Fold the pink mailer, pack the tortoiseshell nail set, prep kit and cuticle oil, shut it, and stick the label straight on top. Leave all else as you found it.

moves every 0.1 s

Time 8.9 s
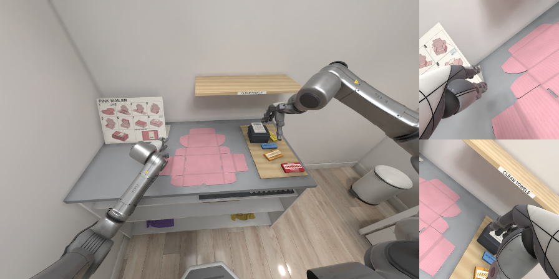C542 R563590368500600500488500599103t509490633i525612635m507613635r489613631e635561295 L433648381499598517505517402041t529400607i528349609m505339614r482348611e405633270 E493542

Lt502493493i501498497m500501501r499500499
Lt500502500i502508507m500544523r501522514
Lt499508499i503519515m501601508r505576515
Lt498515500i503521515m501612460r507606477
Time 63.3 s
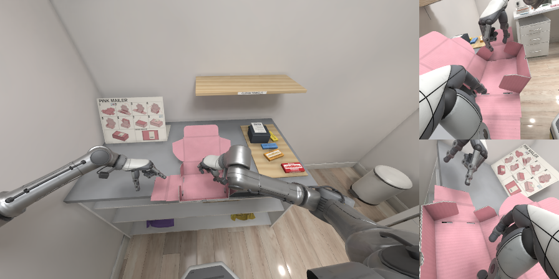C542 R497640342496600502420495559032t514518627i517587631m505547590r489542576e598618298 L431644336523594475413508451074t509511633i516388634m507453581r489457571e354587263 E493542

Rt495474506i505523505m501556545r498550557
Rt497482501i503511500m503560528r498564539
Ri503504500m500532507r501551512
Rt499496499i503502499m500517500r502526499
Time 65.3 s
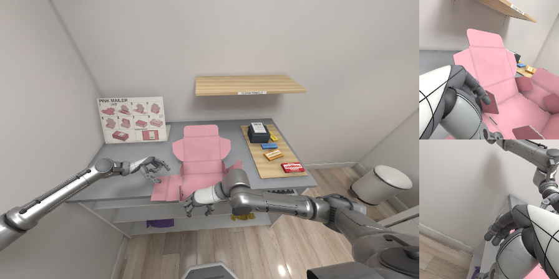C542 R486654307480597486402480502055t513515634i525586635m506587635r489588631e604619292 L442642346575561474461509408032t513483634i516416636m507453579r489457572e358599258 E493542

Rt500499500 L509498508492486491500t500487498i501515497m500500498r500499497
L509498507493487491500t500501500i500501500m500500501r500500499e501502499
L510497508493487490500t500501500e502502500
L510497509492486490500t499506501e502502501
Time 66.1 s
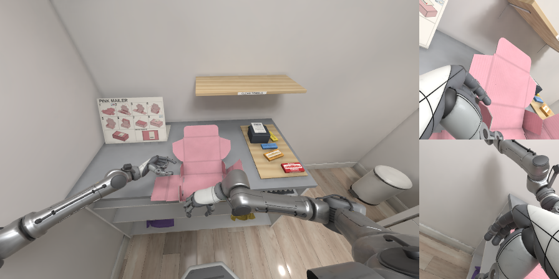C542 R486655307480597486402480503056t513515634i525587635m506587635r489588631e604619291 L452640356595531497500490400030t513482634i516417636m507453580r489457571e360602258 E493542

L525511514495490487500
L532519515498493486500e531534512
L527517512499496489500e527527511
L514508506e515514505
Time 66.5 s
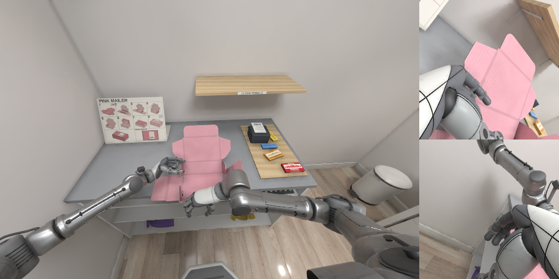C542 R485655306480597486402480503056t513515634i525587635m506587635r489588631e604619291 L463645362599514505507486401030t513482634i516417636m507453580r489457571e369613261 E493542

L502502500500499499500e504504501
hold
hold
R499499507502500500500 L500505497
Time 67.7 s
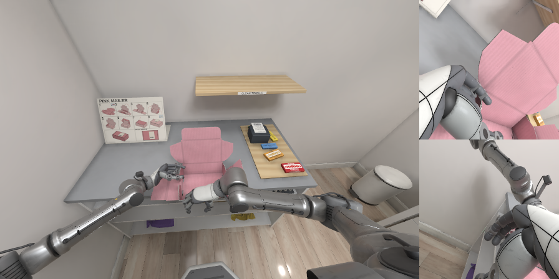C542 R485655310480598490402481503056t513515634i525587635m506587635r488588631e603619293 L463647353599514504507475403030t513482634i517418636m507453580r489457571e370617253 E493542

R500499501500500499500 L503501484494500499500i498500499e503508485
R499499508503501498500 L502502485494500499500i498499499e503506488
R498500516506501496500 L501504487e501504490
R498500518507501496500r501500500 L501506491504500501500i497498500
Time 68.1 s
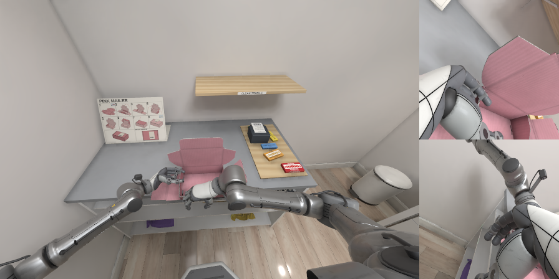C542 R484655315484599495401484502056t513515634i525587635m506587635r489588631e601619295 L463648348599514503507471405030t513482634i517419635m507453580r489457571e371620247 E493542

R499501515506501497500r500499500 L501507495513501501500i498497500
R500500508504501498500 L502508496518501501500i497498500
R500500503 L500508498517500501500
L499506498511500501500
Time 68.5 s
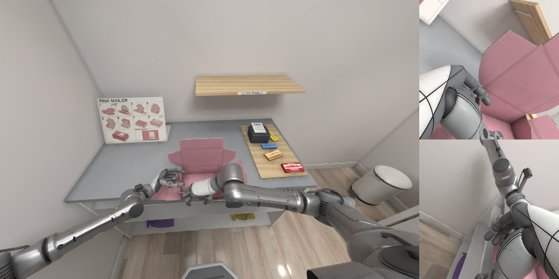C542 R484655319486599500401486503056t513515634i525587635m506587635r489588631e599619297 L463650347599514506507495400030t513481634i516418635m507453580r489457571e367613252 E493542

Li498498500
hold
Li498497500
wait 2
Lt500503500e503505497
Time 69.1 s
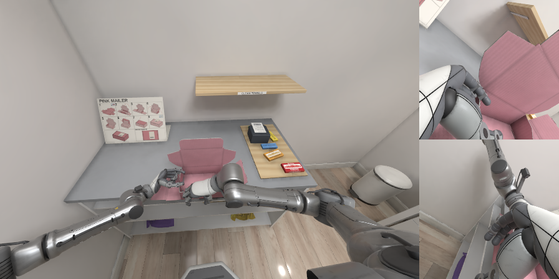C542 R484655319486599500401486503056t513515634i525587635m506587635r489588631e599619297 L463650347599514506507497400028t514480634i516417635m507453580r489457571e365611255 E493542

Le507512491
Li499497500e509514489
Le509513491
Lt500503500e509512492
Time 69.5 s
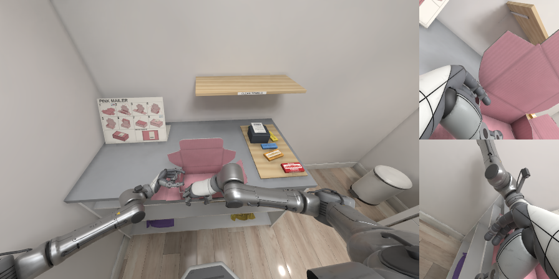C542 R484655319486599500401486503056t513515634i525587635m506587635r489588631e599619297 L463650347599515506506496400029t514480634i516417635m507453580r489457571e368616251 E493542

hold
Le508511494
Lt499504500e510512493
Lt499503501i498499501e511512493
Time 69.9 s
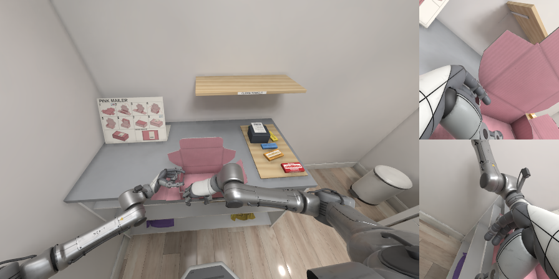C542 R484655318486599500401486503056t513515634i525587635m506587635r489588631e599619297 L463650347599515506506496400030t513481634i516416635m507453580r489457571e371619248 E493542

Le510511494
Li499500500e511512494
Le512512493
Le513512493
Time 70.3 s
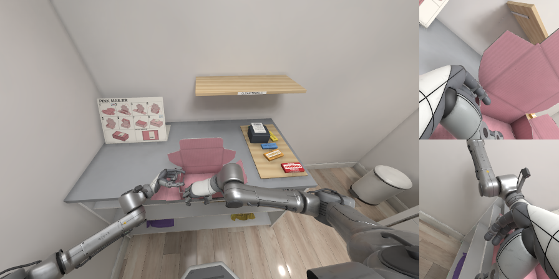C542 R484655318486599500401486503056t513515634i525587635m506587635r489588631e599619297 L463650347599515506506496400031t513482635i516416636m507453580r489457571e374624245 E493542

Le514513493
Lt500503499e515514492
Li499500499e517515491
Le516514492
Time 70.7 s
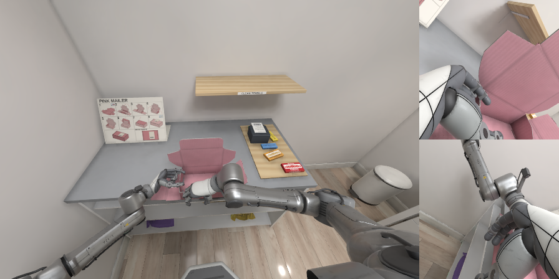C542 R484655318486599500401486503056t513515634i525587635m506587635r489588631e599619297 L463650347599514506506496400030t513481634i516417636m507453580r489457571e380628242 E493542

hold
hold
hold
R516497489500499504500 L500502502504500500500
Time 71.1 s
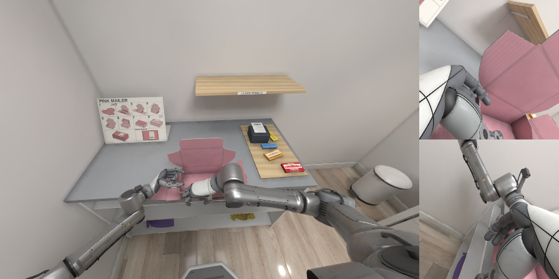C542 R484655318486599500401486503056t513515634i525587635m506587635r489588631e599619297 L463650347599514506506496400029t513481634i516418635m507453580r489457571e381630241 E493542

R532494481500499508500 L500502504507500500500t499504501i498498501
R547495484500498511500
R553498493500498512500 L501503500502499501500t500500501i499500500
R556500500499498512500 Lt500494499i501507499m500500499r500500499
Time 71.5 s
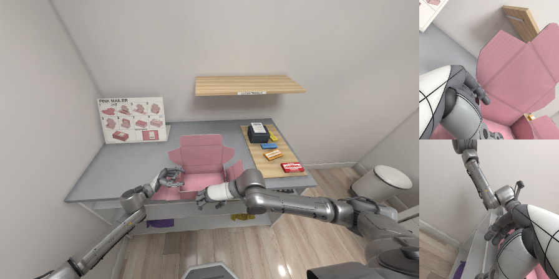C542 R500654313473596500404473500056t513515634i525587635m507588635r489588631e619610285 L463650348599514507506502400033t513484634i515415636m507453580r489457571e384632241 E493542

R555501502499498512500e550440488 Lt501489498i502512498m500500496r500500497
R552501504499498511500e539438495 Lt501490499i502510499
R548501506499499510500e528454490 Lt500494500i500504500m500500496r500500497
R548501506499499509500e521479475 Lt499501501i499498501m500500497r500500497
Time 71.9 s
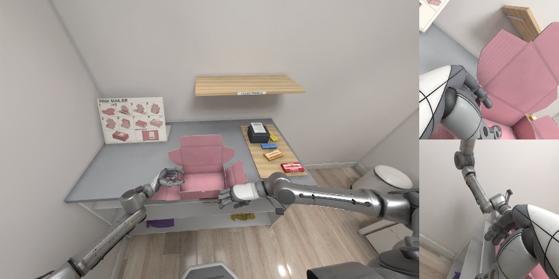C542 R521654314458591499409458498056t513515634i525587635m507588635r489588631e636588280 L463651348599515507507502400018t515473633i517425634m507453576r489457568e384632240 E493542

R551501503499498511500 Lt499504500i499496500m500500497r500500497
R554500503499498512500 Lt499505500i499495500r500499498
R554499505499498513500 Lt499505500m500499500r500499500
R549501512499498515500 Lt499505501i499497501m500500502r500499501
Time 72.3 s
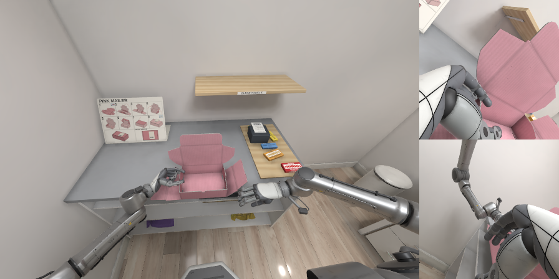C542 R542654316444583497417444497056t513515634i525587635m507588635r489588631e642589263 L463650348599515507507502400021t515474633i517421635m507453574r489456566e384632241 E493542

R541503522499498517500 Lt499505501i499498501m500500503r500500502
R527504534499499515500e479537505 Lr500501502
R509504545499500509500e474534523 Lt499505500i500498500m500500502r500501502
R498502540 Lm500500502r500500502
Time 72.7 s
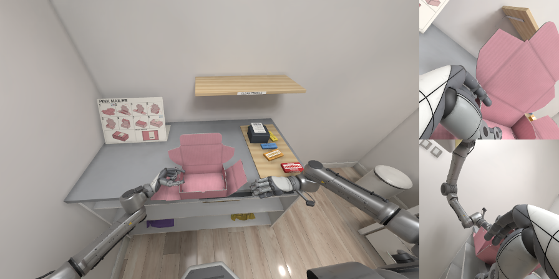C542 R553655329429570496430429497056t513515634i525587635m507588635r489588631e635602263 L463650348599515507507502400023t514476634i517420636m507453577r489456568e384632241 E493542

R496500522
R498499505500500500500 L499502498
R499499498 Lm500500501r500500501
hold
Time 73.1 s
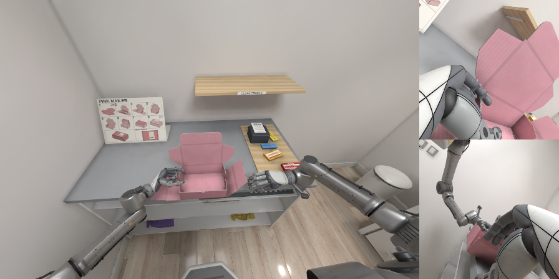C542 R553655335428569496431428497056t513515634i525587635m507588635r489588631e632604267 L463650348599515507507502400024t514476633i517418636m507453578r489456569e384632240 E493542

hold
hold
R498499499
hold
hold
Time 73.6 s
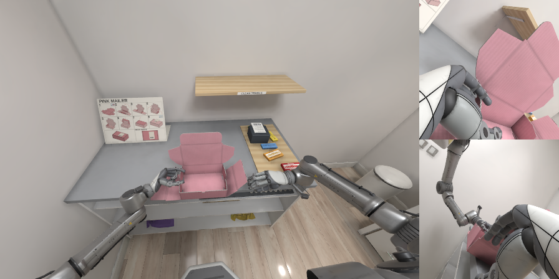C542 R552655335428569496431428497056t513515634i525587635m507588635r489588631e632604267 L463650348599515507507502400024t514476633i517418636m507453579r489456570e384632240 E493542

hold
R487489503500500498500
R476480506500500495500
R470475508501500494500
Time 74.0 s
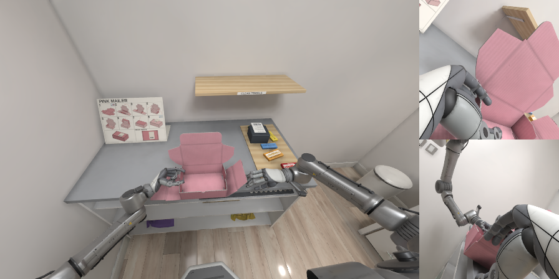C542 R548652336430572496428430497056t513515634i525587635m507588635r489588631e632602269 L463650348599515507507502400024t514476633i517418636m507453579r489456570e384632240 E493542

R469475507501500494500
R468478508501500495500e499488521
R467482508500500495500e496490524
R466487509500500496500e492496524
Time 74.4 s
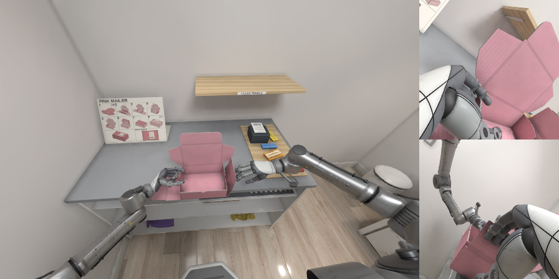C542 R535643340436577496423436496056t513515634i525587635m507587635r489588631e633597277 L463650348599515507507502400024t514476633i517418636m507453579r489456570e384632240 E493542

R464492509501500497500m500500501e488500524
R464498508501500497500
R465504507501500496500
R470510504501500491500
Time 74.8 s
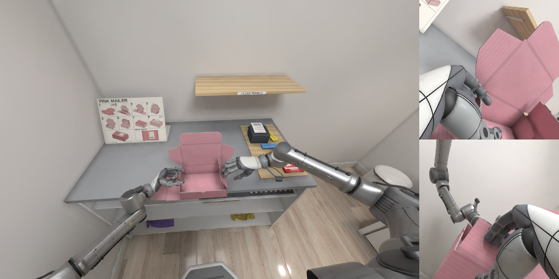C542 R521643344441580496420440496055t513515634i525586635m507587636r489588631e627598287 L463650348599515507507502400024t514476633i517418636m507453579r489456570e384632240 E493542

R476513502501500486500i500502500
R484512501502501483500m500501500
R490510500502501483500m500502500e494476527
R495506499501500489500e497483517
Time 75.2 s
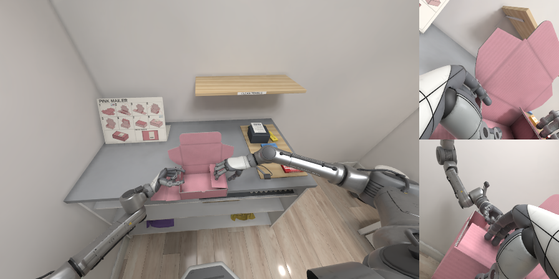C542 R515648345457590497410456495056t513515634i525587635m507586635r489588631e624591298 L463650348599515507507502400024t514476633i517418636m507453579r489456570e384632240 E493542

hold
Rm500502501
hold
R500501499500500498500t500502500i500498500m500499501r500498500
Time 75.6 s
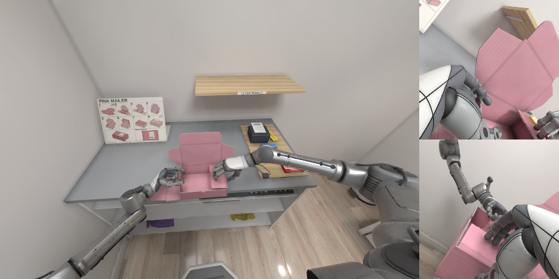C542 R514649344462593497408462495056t513515634i525588635m507587635r489588631e624589300 L463650348599515507507502400024t514476633i517418636m507453579r489456570e384632240 E493542

R497505499501499492500t501505500i500495500m500495500r500495500
R494510499501498485500t501508500i500491500m500491500r500492500
R493512499501498481500t502510500i500490500m500488500r500490500 L500502499499500499500
R494511499502499480500t502510500i500489500m500499500r500489500 L500502499498500499500
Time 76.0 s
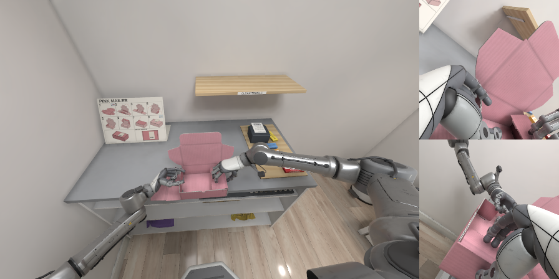C542 R513652344479598497403479493042t514522634i525579635m506580635r489580631e620586306 L463650348599514507507502400024t514476633i517419636m507453579r489456570e384632240 E493542

R497510499502500480500t502510500i500489500m500504500r500488500 L500502498497500500500
R498510498502500480500t500499500i499500500m500499500r500496500 L500502498497500500500
R498510499502500480500t500510498i499497499m500493499
R497510499502500480500t501520494i499492497m500488498
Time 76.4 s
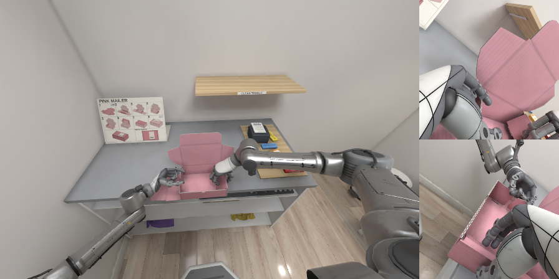C542 R513656344504600499400504493035t514525634i525573636m506581635r489571631e612586314 L463650348599514506506498400025t514477633i518419636m507453579r489456570e383631241 E493542

R498508499502500481500t502523493i499488497r500498499
R498506499502500482500t502524492i499487496m500492498r500496499 L500502499
R498505499501500484500t501523493i499489497m500494499
R498504499501500486500t500520494i499488497m500494499
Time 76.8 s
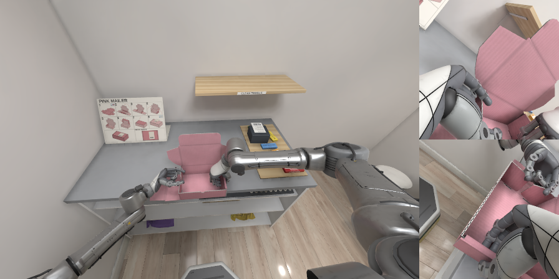C542 R514659345530595502405530494018t516534632i524567634m506569633r489569631e602585321 L463650348599514506507498400025t514477633i518419636m507453579r489456570e382631241 E493542

R500504499501499489500t500522493r500498500
R501504499500499492500t501525491i499489497m500495499r500498500
R501503499500500495500t500525491i499490497r500498500
R499503499t500523491i499491497m500496499r500498500
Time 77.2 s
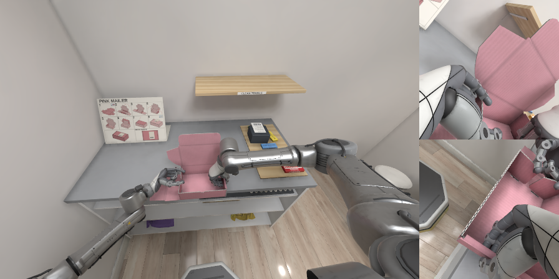C542 R515659345543590502410543494008t517538631i524562633m506564632r489567630e597585324 L463650348599514506506498400025t514477634i518419636m507453579r489456570e383631241 E493542

Rt499521492i499490497r500498500
Rt499521492m500496499r500498500
Rt499521492r500498500
R500503499t498522492i499491497r500498500
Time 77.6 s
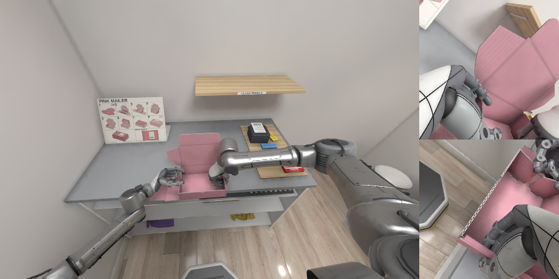C542 R515659345543590503410543494007t517538632i524561633m507563632r489564630e597585324 L463650348599514506506498400025t514477634i518419636m507453579r489456570e383631241 E493542

R501505499t498522492r500498499
R502506499t498522492r500498499
R503507499t498522491
Rt497522491i499492497
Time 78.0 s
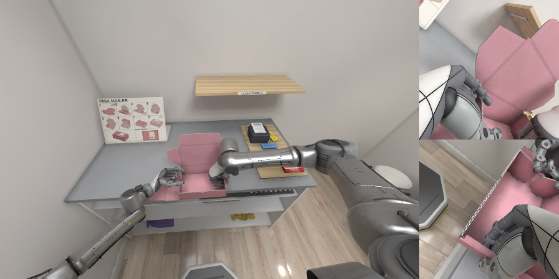C542 R515660345543590503410543494007t517538632i525561633m507563632r489562630e598585324 L463650348599514506506498400025t514477634i518419636m507453579r489456570e383631242 E493542

Rt497522492m499496499
Rt502523492i498490497m499497500
Rt502523491
Rt502523491
Rt502523491
Rt501520493i499492497m500498500
R503508499t501514496i499495499m500500501r500501501
